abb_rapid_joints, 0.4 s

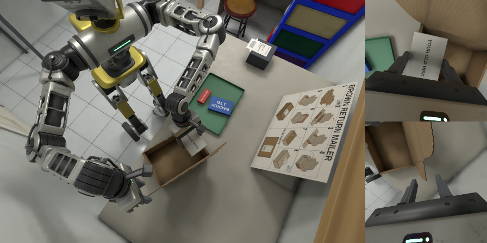R joints 88 40 -54 74 -104 103 -52, 576 -271 1111, 32 14 -94, 94 -18 30, 44. L joints 105 8 -105 83 -97 72 72, 530 -24 977, 40 -2 -92, -9 -100 -2, 78. Torso joints 393. Base. Camera 646 -188 1702, -25 25 -94, 68 74 1
T_ROB_R: MoveAbsJ [88.4,40.5,-53.7,74.0,-104.4,102.6,-52.1], vmax, fine, tool0;
T_ROB_R: g_MoveTo 44.1;
T_ROB_L: MoveAbsJ [104.5,7.9,-104.9,83.1,-97.3,71.8,72.3], vmax, fine, tool0;
T_ROB_L: g_MoveTo 78.1;
Set_torso [392.6];
Set_base [0.0,0.0,0.0];

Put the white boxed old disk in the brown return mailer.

T_ROB_L: MoveAbsJ [99.2,-5.2,-104.3,68.9,-98.3,68.7,67.5], vmax, fine, tool0;
T_ROB_L: g_MoveTo 73.0;
Set_base [0.1,0.0,0.0];
